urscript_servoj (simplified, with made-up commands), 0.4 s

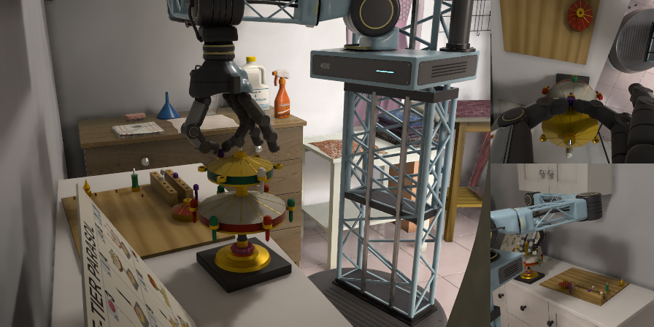R joints 37 86 89 107 -87 88 -105, 685 148 1025, 1 0 -100, -100 10 -1, 7, tips 0 -18 158, 30 106 171, 0 12 160, -30 105 171. Torso joints 640. Base. Camera 1204 899 1283, -58 -76 -30, -79 61 -2
servoj([0.6540, 1.4964, 1.5534, 1.8699, -1.5117, 1.5294, -1.8285])
rq_move(243)
set_thumb([0.000, -0.018, 0.158])
set_index([0.030, 0.106, 0.171])
set_middle([0.000, 0.012, 0.160])
set_ring([-0.030, 0.105, 0.171])
set_torso([0.640])
set_base([0.000, 0.000, 0.0000])

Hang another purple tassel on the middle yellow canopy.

rq_move(221)
set_thumb([0.000, -0.024, 0.158])
set_index([0.030, 0.119, 0.161])
set_middle([0.000, 0.021, 0.160])
set_ring([-0.030, 0.117, 0.163])
set_base([0.000, 0.000, -0.0001])
